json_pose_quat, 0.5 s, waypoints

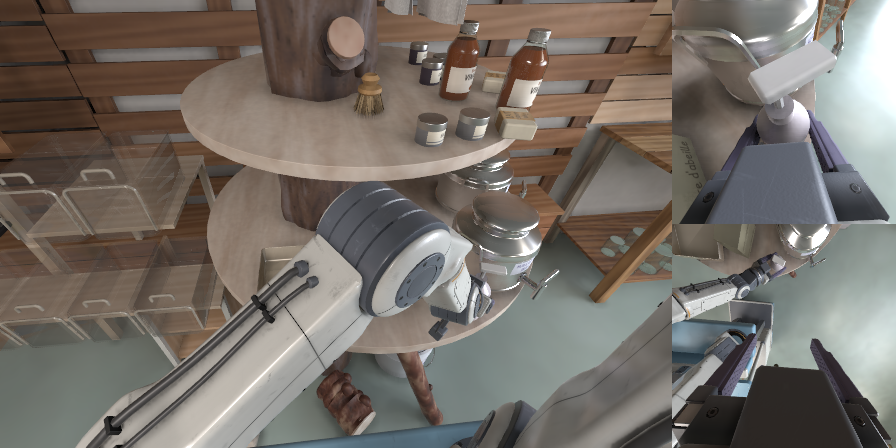R 461 -398 522, 0 0 -100, 0 -100 0, 80. L 641 -359 52, 49 -56 -67, -75 -66 0, 58. Camera 244 -9 637, 75 -8 -66, -10 -99 0
{"right": {"position": [0.461, -0.398, 0.522], "rotation": [0.000, 1.000, 0.000, 0.000], "gripper": 0.080}, "left": {"position": [0.641, -0.359, 0.052], "rotation": [0.168, 0.833, -0.377, 0.369], "gripper": 0.058}}

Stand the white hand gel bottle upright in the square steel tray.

{"left": {"position": [0.610, -0.283, 0.102], "rotation": [0.156, 0.844, -0.351, 0.375], "gripper": 0.054}}
